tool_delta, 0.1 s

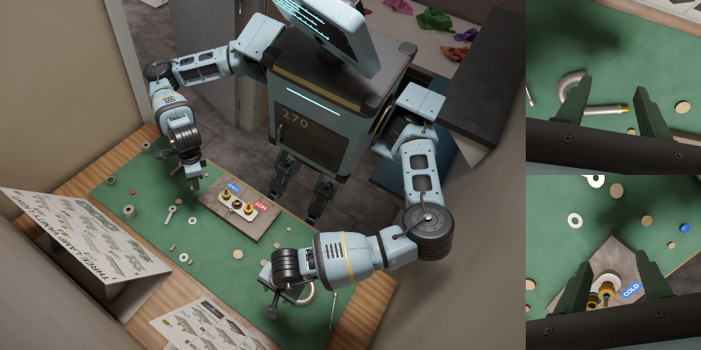R -165 898 608, 1 100 -1, -32 1 95, 51. L 103 915 249, -1 100 0, -84 0 54, 50. Base. Camera 1058, 6 81 58, 100 -7 0

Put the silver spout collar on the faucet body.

R546528515500500500500 L500500500 B500500500
